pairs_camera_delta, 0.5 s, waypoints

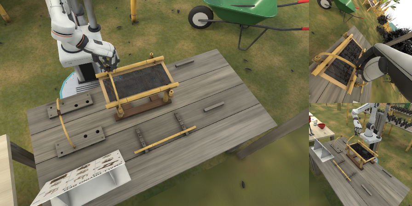R -244 -185 1034, 4 66 75, 92 -32 23, 10, tips 21 49 176, 33 81 178, 9 81 178, -14 60 80, -31 60 72. Base. Camera 1189, 6 -49 -87

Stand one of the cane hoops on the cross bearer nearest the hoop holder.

position x=-1 y=+5 z=+9 rotation rx=-0.1 ry=+0.0 rz=+0.0 grip=-10 thumb thumb_x=+3 thumb_y=+25 thumb_z=-9 index index_x=-2 index_y=-12 index_z=-5 middle middle_x=-1 middle_y=-12 middle_z=-6 ring ring_x=+0 ring_y=+0 ring_z=+0 little little_x=+1 little_y=+0 little_z=+0 | base forward=+0 left=+0 turn_left=+0.0
